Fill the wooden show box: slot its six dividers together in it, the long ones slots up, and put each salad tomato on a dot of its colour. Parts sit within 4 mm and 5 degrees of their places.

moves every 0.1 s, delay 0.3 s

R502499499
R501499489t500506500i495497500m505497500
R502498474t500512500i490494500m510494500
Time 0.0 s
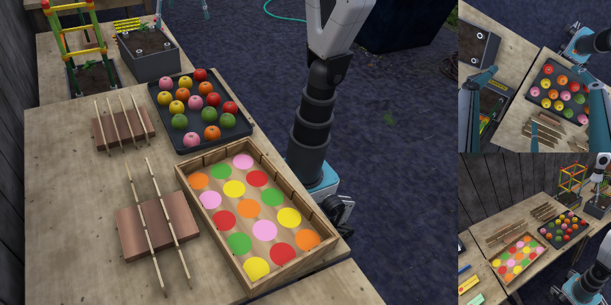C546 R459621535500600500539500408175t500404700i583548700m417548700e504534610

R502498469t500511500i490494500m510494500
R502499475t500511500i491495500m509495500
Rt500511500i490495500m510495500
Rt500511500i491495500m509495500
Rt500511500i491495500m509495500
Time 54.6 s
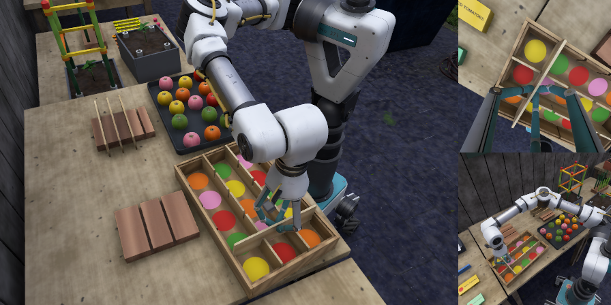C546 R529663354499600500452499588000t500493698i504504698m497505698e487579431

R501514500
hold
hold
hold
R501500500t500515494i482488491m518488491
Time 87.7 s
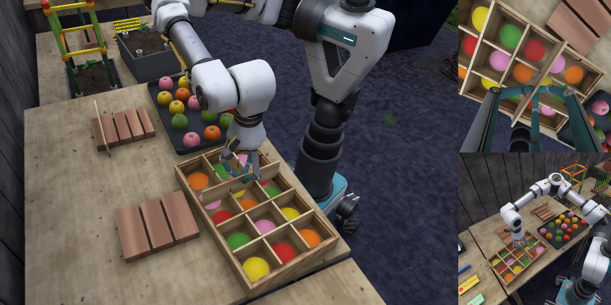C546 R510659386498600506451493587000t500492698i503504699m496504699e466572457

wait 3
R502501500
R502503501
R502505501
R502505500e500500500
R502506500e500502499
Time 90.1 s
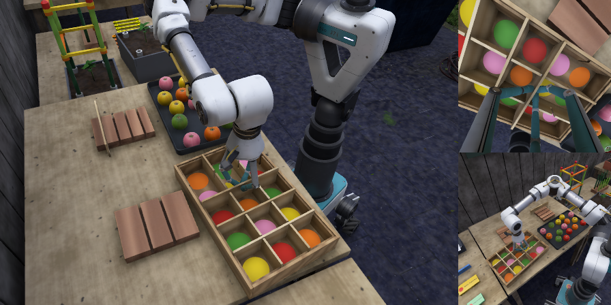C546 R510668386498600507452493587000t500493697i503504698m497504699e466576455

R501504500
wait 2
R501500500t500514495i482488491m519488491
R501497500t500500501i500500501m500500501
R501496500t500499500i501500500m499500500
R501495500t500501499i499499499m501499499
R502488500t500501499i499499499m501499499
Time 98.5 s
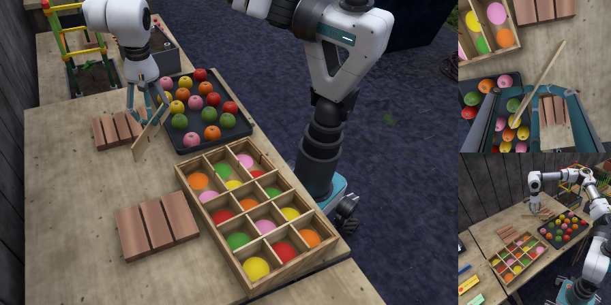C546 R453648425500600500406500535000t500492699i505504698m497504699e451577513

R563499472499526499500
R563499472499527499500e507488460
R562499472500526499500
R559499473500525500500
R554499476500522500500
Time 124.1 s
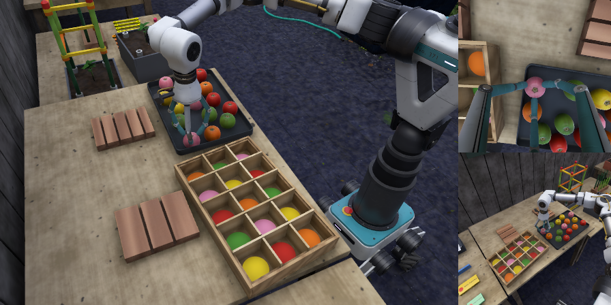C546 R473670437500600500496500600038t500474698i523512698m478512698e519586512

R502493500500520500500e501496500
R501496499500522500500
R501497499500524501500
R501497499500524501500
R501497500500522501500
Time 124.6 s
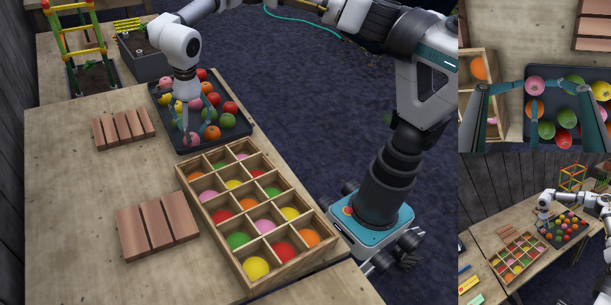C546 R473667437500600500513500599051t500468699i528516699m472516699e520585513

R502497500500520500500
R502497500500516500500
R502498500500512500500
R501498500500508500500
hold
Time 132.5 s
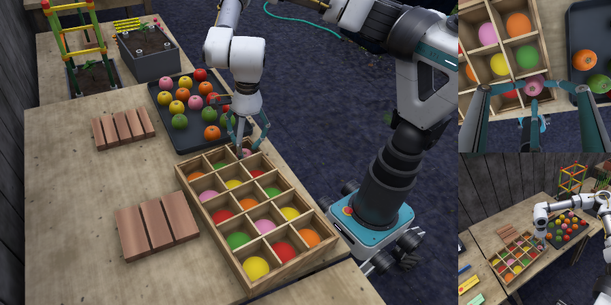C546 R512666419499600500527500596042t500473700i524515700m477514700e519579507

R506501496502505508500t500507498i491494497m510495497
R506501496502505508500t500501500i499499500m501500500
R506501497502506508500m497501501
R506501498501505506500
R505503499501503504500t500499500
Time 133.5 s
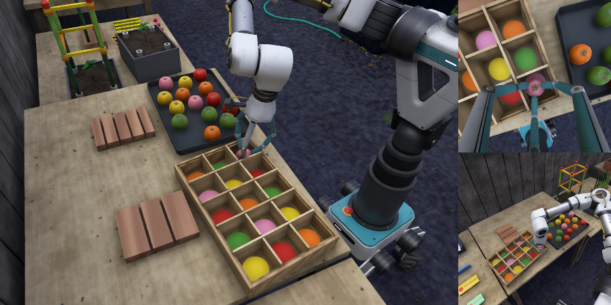C546 R514668418483598505538502593030t500478699i518511700m481511700e518576501

R499498503
R500496501
R501493500
R502492500
hold
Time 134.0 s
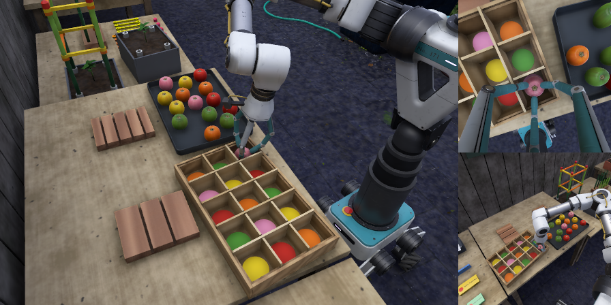C546 R513667420483599505538502593031t500478699i519511700m481511700e518576503

hold
R501498499
hold
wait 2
R501491501t500494500i505503500m495503500
R500483504t500489500i510506500m491506500
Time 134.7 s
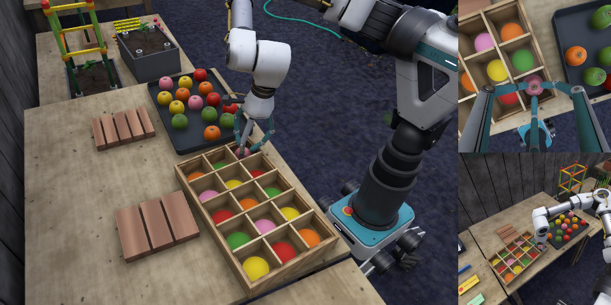C546 R513666420483599505538502593031t500478699i519511700m481511700e519576503

R496478517499502498500t500491500i508505500e508496525
R490479534499503497500
R485485550498505495500
R481490560498505494500
R480494566498506493500
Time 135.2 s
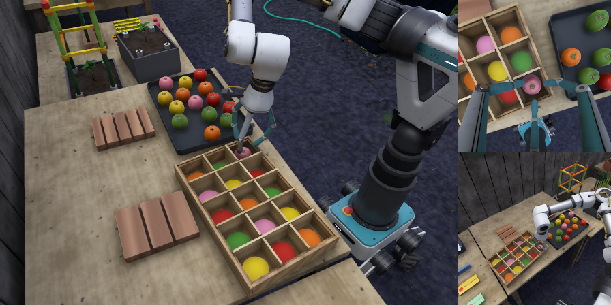C546 R512661424485599504539502592052t500468699i528516700m472516700e521574508

R479498567498505492500e528524563
R480501564498505493500
R482504558498505494500
R487512545499504495500
R491518530499504496500
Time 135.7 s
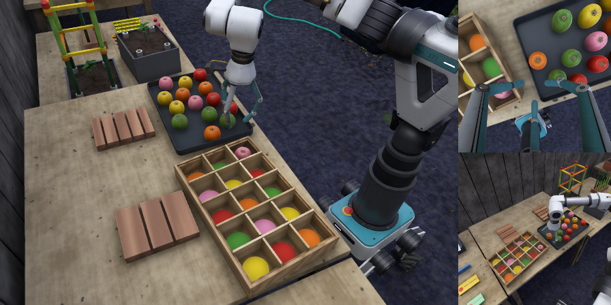C546 R504659448494600501545501589052t500467699i528516700m472516700e530583533

R496519516
R499516507
R500510502
R501505500
hold
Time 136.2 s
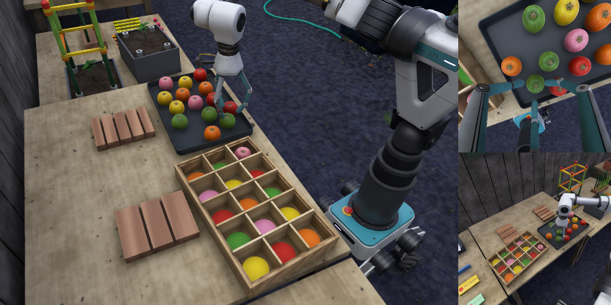C546 R500665461500600499550501587052t500467699i528516700m472516700e536589543

hold
hold
R501504499
R502510499
R502513499
R502513499
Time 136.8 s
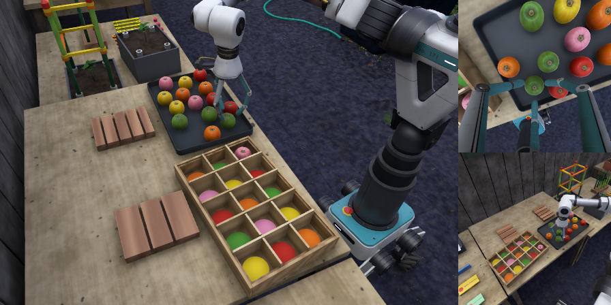C546 R500666461500600500550500587052t500467699i528516700m472516700e536590543

R501508500
hold
hold
Rt500503500i497498500m503498500
Rt500505500i495497500m504497500
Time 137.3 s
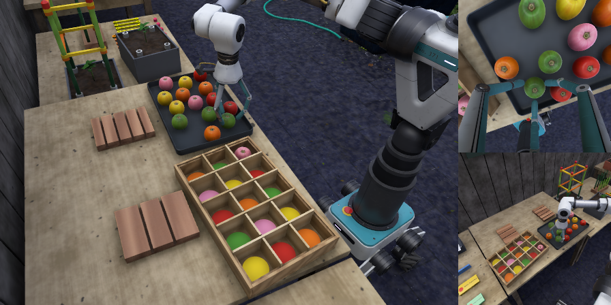C546 R500671460500600500550500587052t500467699i528516700m472516700e535591542

Rt500505500m504497500
Rt500505500i495497500m505497500
Rt500502499i496498499m504498499
Rt500506498i491495497m509495497
Rt500509498i487492496m513493496
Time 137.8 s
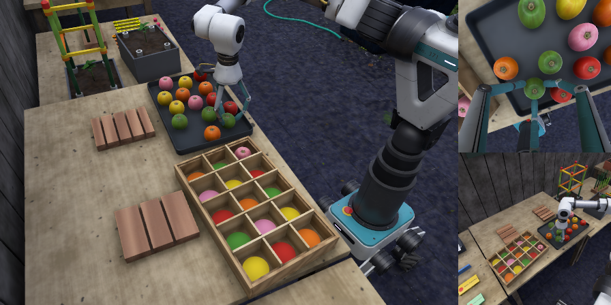C546 R500671461500600500550500587043t500472700i524514700m475514700e536591542

Rt500509498
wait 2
R502490499i488494496
R502481499
R501466495
R500457490500501500500t500506499i492496498m510494497e497486492
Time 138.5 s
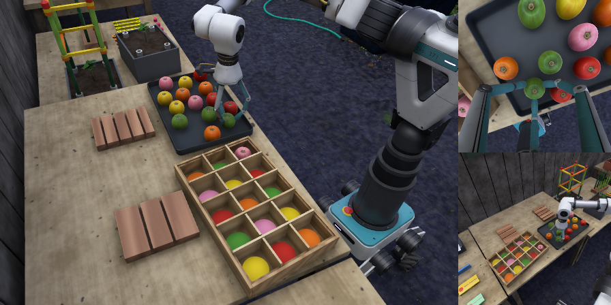C546 R500671461500600500550500587041t500473699i523513699m476514699e536591543

R499456476500502500500t500504500i497498501m503498500e489479480
R498461461501504500500t500504500i496497500m504498500
R498473456t500498502i503501503m497501503
R498485467t500499502i502501503m498501503
R500493483500501500500t500501501i501500502m500500502
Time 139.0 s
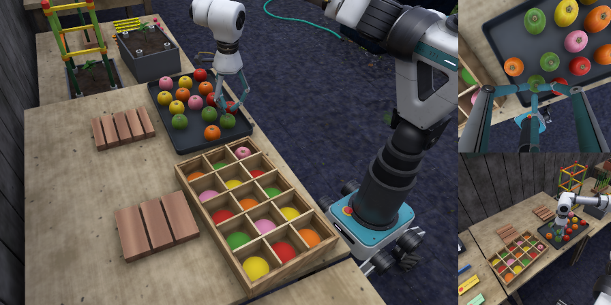C546 R500658457500600499551501586015t500484697i511507697m489507696e533585538

Rt500503501i497498501m503498501
R502498499t500504500i496498500m504498500
Rt500504500i496498500m504498500
Rt500505500i496498500m504498500
Rt500504500i496498500m504498500
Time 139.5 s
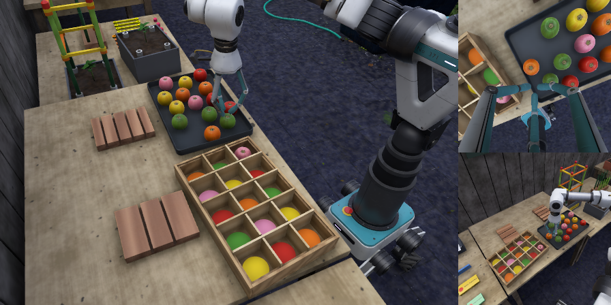C546 R499653447500600500553500585014t500485699i510506700m489506700e529581531

Rt500504500i496498500m504498500
Rt500499500i503501500m498501500
R502501505t500493500i508505500m492504500
R502504513t500487500i512507500m488507500
R504509526500501500500t500485500i514508500m486508500
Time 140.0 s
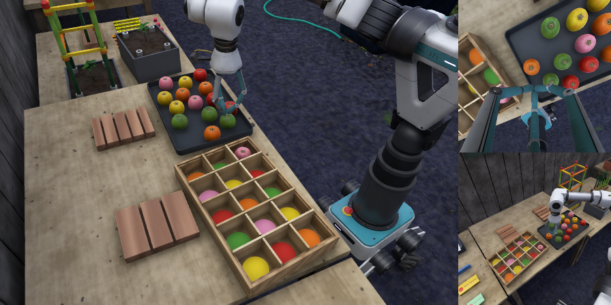C546 R499653447500600500553500585001t500492699i505503700m494503700e529581531

R505515536500502500500t500484500i515509500m486509500
R505522536500503500500m490506500
R505527528
R503527516
R503522507
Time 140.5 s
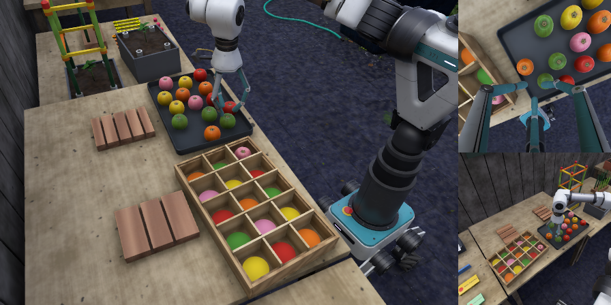C546 R500657455500600500554500584046t500470699i525515700m475515700e533586539

R502514502
hold
hold
hold
hold
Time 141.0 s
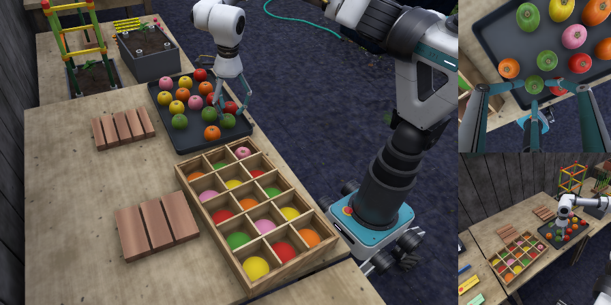C546 R501666460500600500555500583052t500468699i528516700m472516700e535590542

R501505499
R502510498
R502513498
R501512498
R501508499
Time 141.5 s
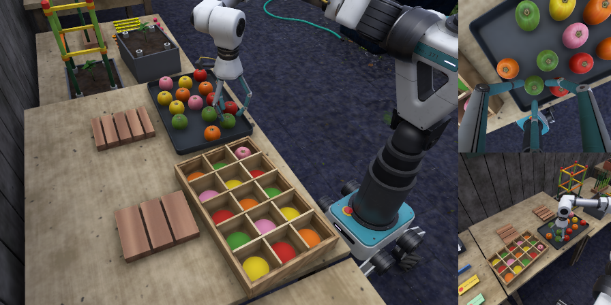C546 R501668460500600500555500583052t500468699i528516700m472516700e535590542

R501504500
hold
Rt500502500i497498500m503498500
Rt500505500i495497500m505497500
hold
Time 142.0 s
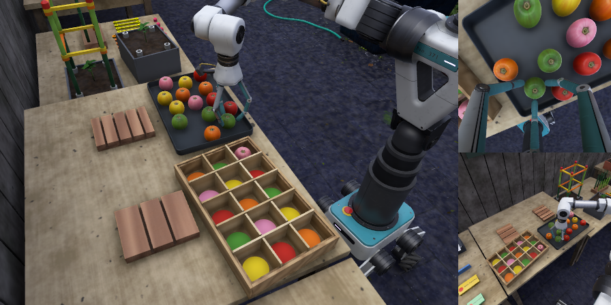C546 R501671460500600500555500583052t500468699i528516700m472516700e535591542

Rt500505500i499500500m505497500
Rt500503499i495497498m505497498
Rt500506498i489493497m510494497
Rt500509498i486491496m513492496
Rt500509498i487493497
Rm512494497
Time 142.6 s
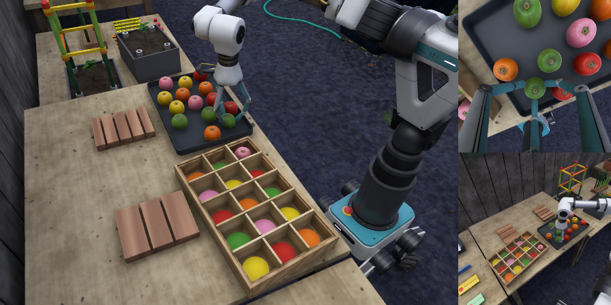C546 R501671460500600500555500583043t500472699i525514699m476514700e535591542

hold
hold
hold
hold
hold
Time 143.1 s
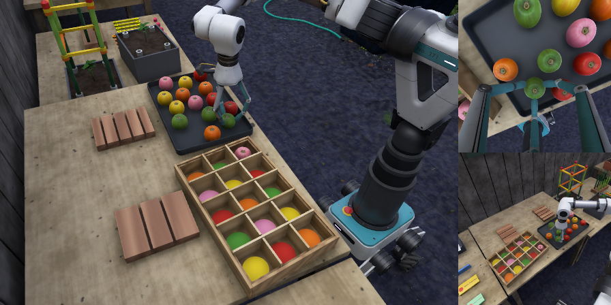C546 R501671460500600500555500583041t500473699i524514699m477513699e535591542

hold
hold
hold
hold
hold
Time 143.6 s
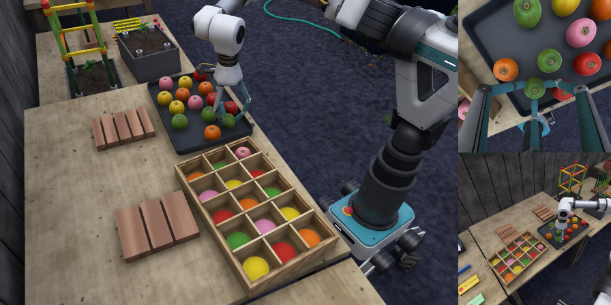C546 R501671460500600500555500583041t500473699i524514699m477513699e535591542

hold
R501491500
R501481499
R501467496e500490499
R501457490500501500500m510496498e498486493
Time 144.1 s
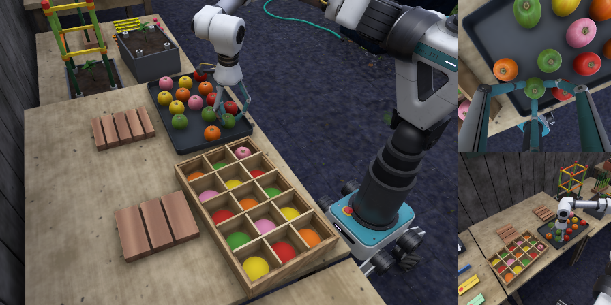C546 R501671460500600500555500583041t500473699i524514699m477513699e535591542

R500456476t500504500i496498500m504497500e490479482
R498461462500502500500t500505500i496497500m504497500
R497473456500502500500t500498503i502501503m498500503
R498484467t500499503i501500503m499500503
Rt500502501i500500502m501499502
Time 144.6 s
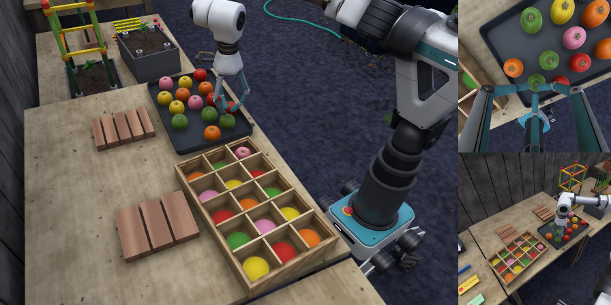C546 R500659456500600500556500583015t500483697i511507697m490506697e532585537

Rt500506500i496498500m504498500
Rt500506500i496497500m505497500
Rt500505500i496498500m505497500
Rt500506500i496498500m505497500
Rt500506500i496498500
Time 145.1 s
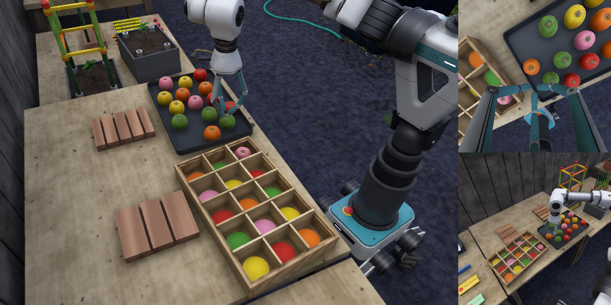C546 R499654446500600500557500582009t500487700i509505699m492505700e529581530

R502499502500501500500t500497500i504502500m494504500
R502502510499503500500t500490499i509505499m489506499
R503506520498506501500t500485500i514508500m486508500
R505512533496510502500t500484500i515509500m485509500
R506518539494513502500t500484500i515509500m486509500
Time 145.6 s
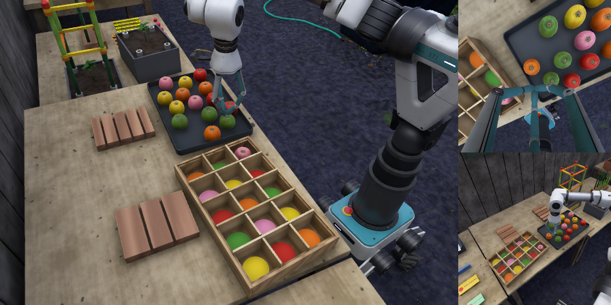C546 R499654446500600500558500582006t500490700i508504700m492504700e529581531

R505525534494513502500
R504527523495511501500
R502525512
R502518504m499500500
R501511501
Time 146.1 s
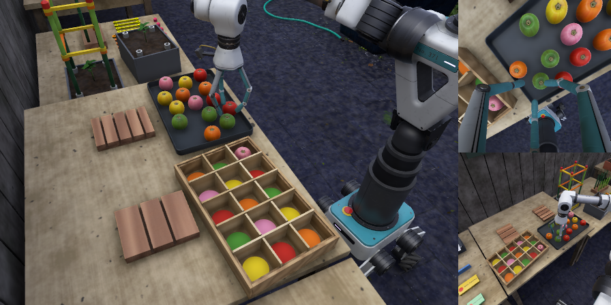C546 R500660458497600494568507573054t500466700i529517699m471517700e538590545

hold
hold
hold
R502498500
hold
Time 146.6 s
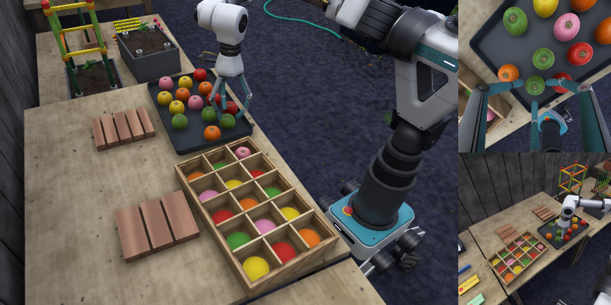C546 R500667460497600492571508570056t500466699i530517699m470517700e539592547

R502500500
R502507499
R502513498
R502517498
R502515498
R502510499
hold
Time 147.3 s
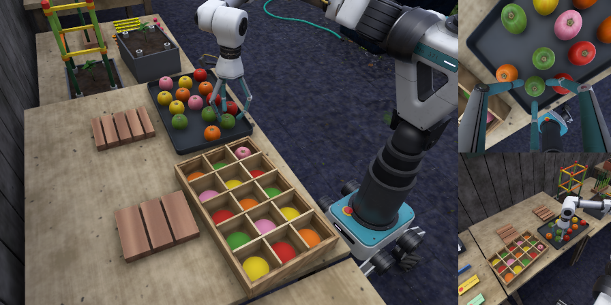C546 R501670460497600492571508570056t500466699i530517699m470517700e539593547

hold
Rt500504500i497498500m504498500
Rt500505500i496498500m505497500
Rt500505500i496498500
Rt500505500i496498500m505497500
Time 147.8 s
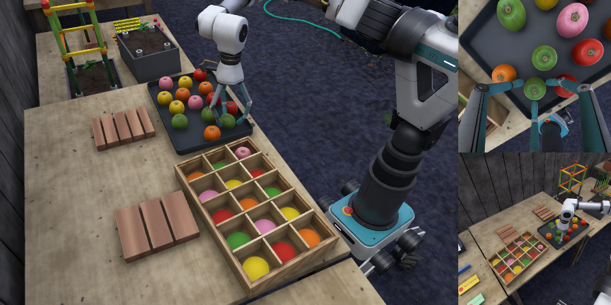C546 R501673460497600492571508570054t500467700i529517699m471517700e539594547

Rt500500499i501500500m505497500
Rt500504499i495497499m505497499
Rt500508498i489494497m509494497
Rt500511498i486492496m511493496
Rm511493496
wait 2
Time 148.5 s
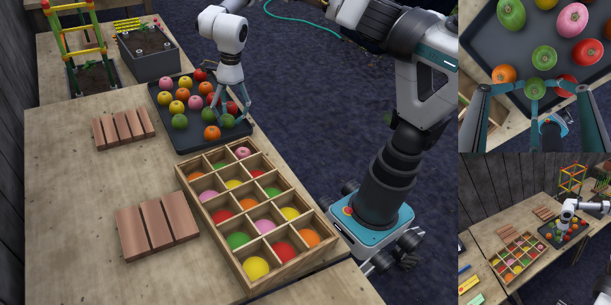C546 R501673460497600492571508570044t500472699i526515699m476514700e539594547

R501490500m511494497
R501481499
R501467496
R501458491500501500500
R500455478500502500500e490481484
R499459464500503500500e482475474
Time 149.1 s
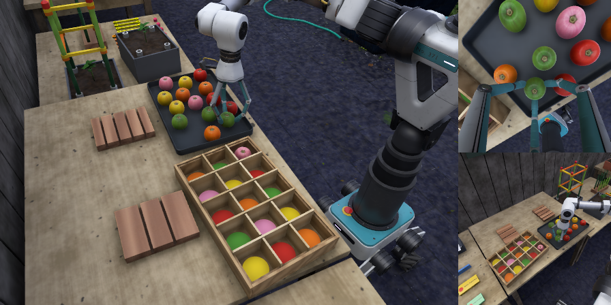C546 R501669459497600492571508570044t500472699i526515699m477514699e539593547

R498471449500504500500e474471460
R497482439500504499500e470474450
R496490433500505499500e470475445
R496495431500505500500
R497498431499505500500
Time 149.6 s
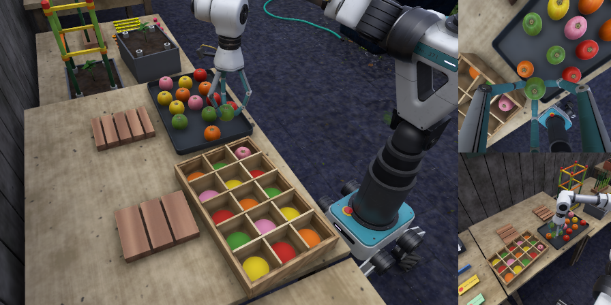C546 R499655446497600492574507567043t500472699i526515699m477514699e531584535

R497502433499504500500
R497507440499504500500
R498513450499503500500
R499521467
R500526482499502500500
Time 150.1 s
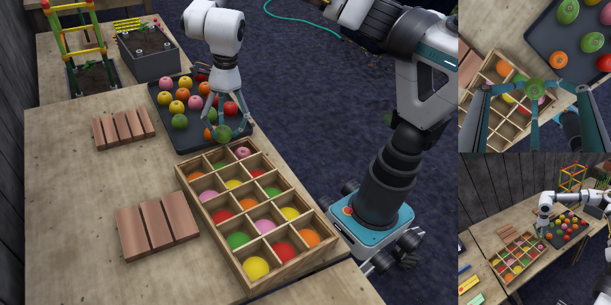C546 R497655419498600492578507562043t500472699i526515699m477514699e521577511

R501525493
R501519498e498506498
R502512500
hold
R502502500
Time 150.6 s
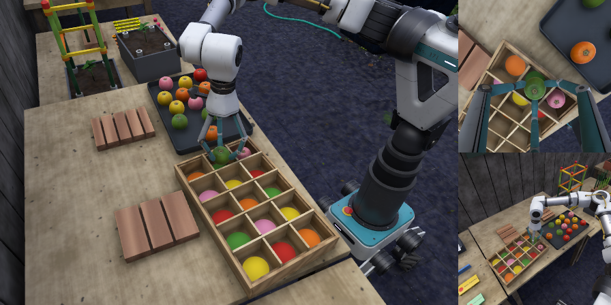C546 R497664411498600492580507560043t500472699i526515699m477514699e518580503

Rt500507499i491494498m508495498
R501500500t500502499i497498499m503498499
Rt500499500i501500500m499500500
Rt500499500i501501500m499501500
Rt500498500i501501500m498502500
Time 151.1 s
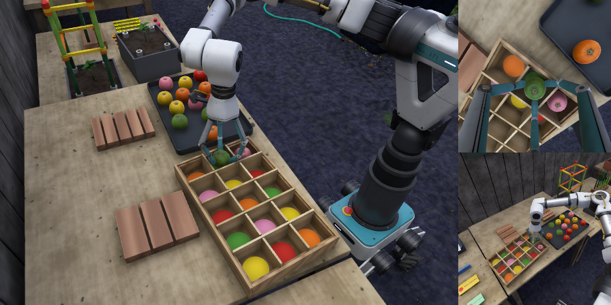C546 R497666411498600492580507560044t500472699i526515699m476514699e518579503

R502497499t500498500i501500500m497502500
R502495499t500498500
hold
hold
R501498500
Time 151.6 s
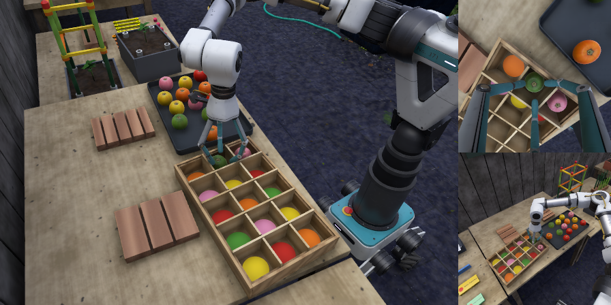C546 R497666411498600492580507560049t500470699i527516699m474516699e518579503

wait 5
R501499501
hold
hold
hold
hold
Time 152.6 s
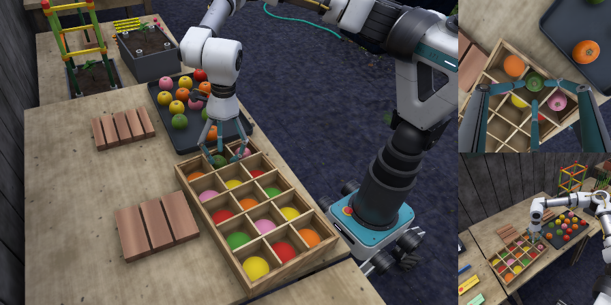C546 R496666411498600492580507560049t500469699i527515699m473516699e518579503

R500496500499507498500t500505500i496498500m504497500
R498494502498513495500t500510500i491495500m509494500
R496495503497519493500t500501500i499500500m501499500
R495499504496521492500t500504499i494497499m506496498
R495501504496521491500t500502500i499499500m502499500
R495503504496521491500i497498501m503498501
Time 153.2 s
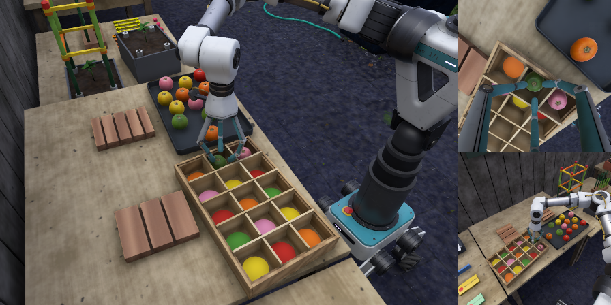C546 R496665411501600490586505551036t500476699i522512699m479512699e518580504

R496503503496522491500t500503501i498499501m501499501
R496503504496522491500t500503500i495497499m504498499
R495502504496522491500t500501500i498499500m501500500
R496501504496521492500
R497502503497515494500
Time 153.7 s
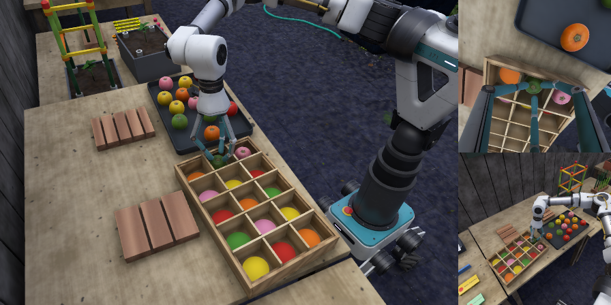C546 R494666412509598483597495524027t500480699i517510699m483510699e518584508

R500503501
R502502499t500501500
R504501497
R506500497
R507499497
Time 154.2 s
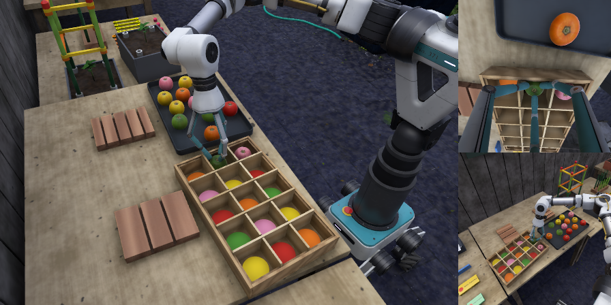C546 R493667413513597477599488505027t500480699i517510700m483510699e519586511

R507499497
R506499496
R505498497
R504497498
R503494499i501502500
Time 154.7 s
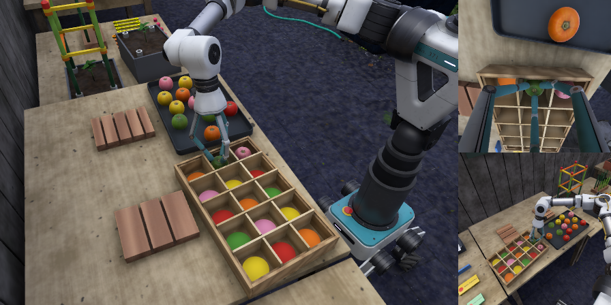C546 R495667412513597477599488505026t500480699i517509699m483510699e519586511

R503492500e501495501
R502493500i501502500e501496501
hold
Ri499500500
hold
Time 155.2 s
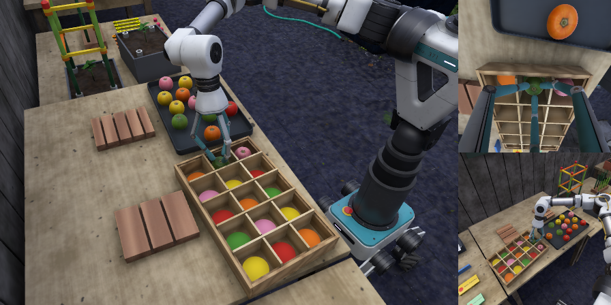C546 R495666412513597477599488505027t500480699i518510699m483510699e519585511

Ri500499500
hold
R501497500t500497500i503501500m497501500
R501490500t500491500i507504500m492504500
R501483502501498501500t500488500i510506500m490506500
R500481507501493502500
R499483513502486503500
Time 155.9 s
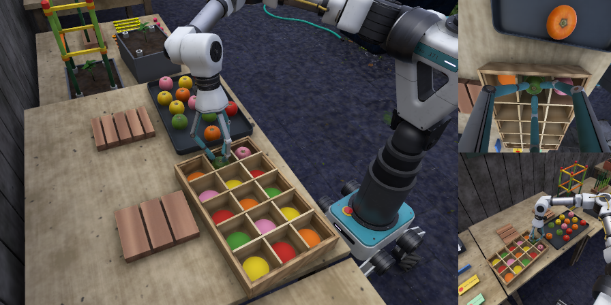C546 R495665412513597477599488505034t500476699i521512699m480512699e519584511

R497488519502480504500
R496492522503477505500m499500500
R496494524503476505500
R497495525503476506500
R497496525503475505500
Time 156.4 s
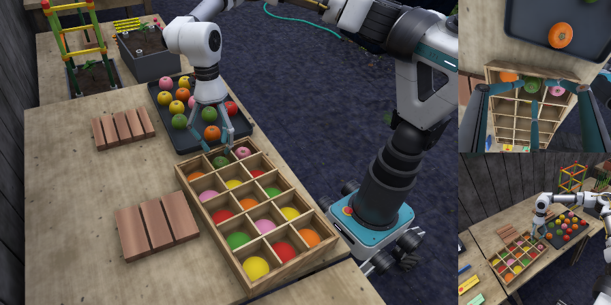C546 R494660417513597482597492523052t500468699i528516699m472516700e520583513

R497497525503475506500
R496498525503475505500
R496499525503475505500e505499512
R496499525503476505500
R497500525503476506500
